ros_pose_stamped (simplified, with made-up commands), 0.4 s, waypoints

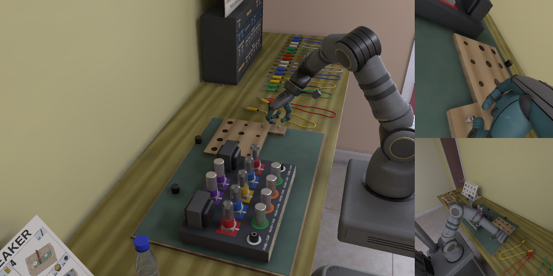R 416 -178 47, 0 0 -100, 82 57 0, 7, tips 15 25 90, 15 54 92, 5 36 62. Base. Camera 194 988 781, 32 -77 -55, -94 -35 -5
pose: {position: {x: 0.4163, y: -0.1782, z: 0.0465}, orientation: {x: -0.464, y: -0.886, z: -0.001, w: 0.001}}
gripper: {position: 0.0073}
thumb: {thumb_x: 0.0147, thumb_y: 0.0251, thumb_z: 0.0902}
index: {index_x: 0.0148, index_y: 0.0537, index_z: 0.0916}
middle: {middle_x: 0.0053, middle_y: 0.0362, middle_z: 0.0621}
base: {forward: 0.0000, left: 0.0000, turn_left: 0.000}

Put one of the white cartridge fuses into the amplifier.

pose: {position: {x: 0.4143, y: -0.1781, z: 0.0267}, orientation: {x: -0.464, y: -0.886, z: -0.001, w: 0.001}}
gripper: {position: 0.0022}
thumb: {thumb_x: 0.0147, thumb_y: 0.0291, thumb_z: 0.0902}
index: {index_x: 0.0148, index_y: 0.0487, index_z: 0.0916}
middle: {middle_x: 0.0052, middle_y: 0.0364, middle_z: 0.0629}
base: {forward: -0.0001, left: 0.0000, turn_left: 0.000}
